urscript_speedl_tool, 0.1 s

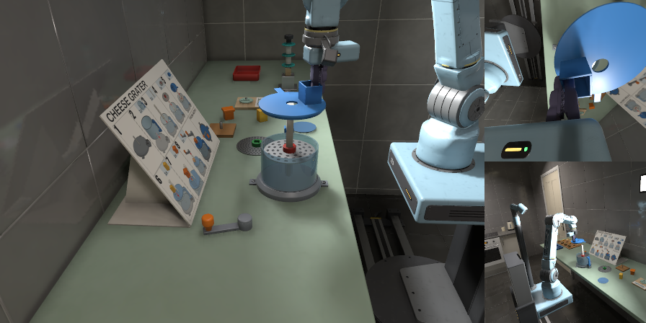R 147 261 771, -1 100 0, -97 -1 -23, 2. Base. Camera 536, -2 49 87, 100 4 0

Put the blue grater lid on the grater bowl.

speedl(in_tool([-0.154, -0.043, 0.006, 0.00, -0.01, 1.07]), a=5)
rq_move(255)
set_base([0.000, 0.000, 0.00])
